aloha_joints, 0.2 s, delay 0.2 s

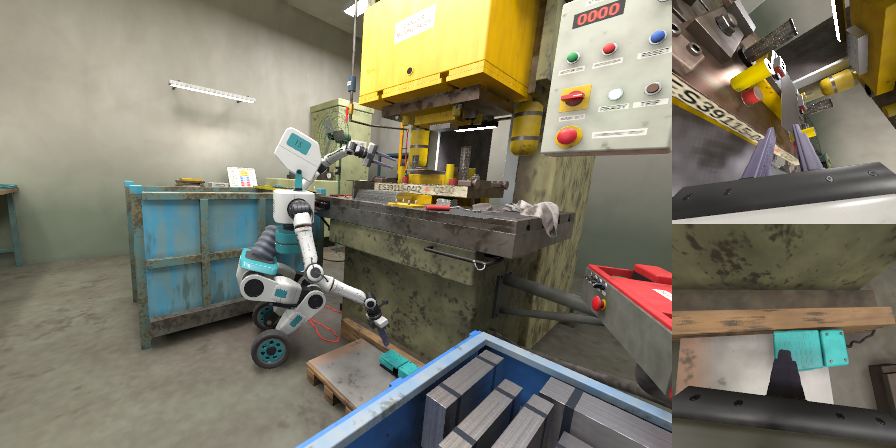R joints 6 24 -2 60 -147 45 -26, 473 -426 88, 41 1 -91, 18 -98 8, 0. L joints 143 0 -98 64 80 -64 -43, 600 -90 999, 94 -20 -29, 21 -32 92, 33. Torso joints 31. Base. Camera -150 -1609 890, 27 95 -16, 96 -26 4
[2.495, -0.006, -1.712, 1.111, 1.393, -1.113, -0.756, 0.26, 0.113, 0.422, -0.039, 1.046, -2.565, 0.781, -0.454, 0.00, 0.031, 0.000, 0.000, 0.000]

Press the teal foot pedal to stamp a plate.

[2.459, -0.040, -1.736, 1.075, 1.309, -1.086, -0.533, 0.26, 0.113, 0.422, -0.039, 1.046, -2.565, 0.781, -0.454, 0.00, 0.031, 0.000, 0.000, 0.000]
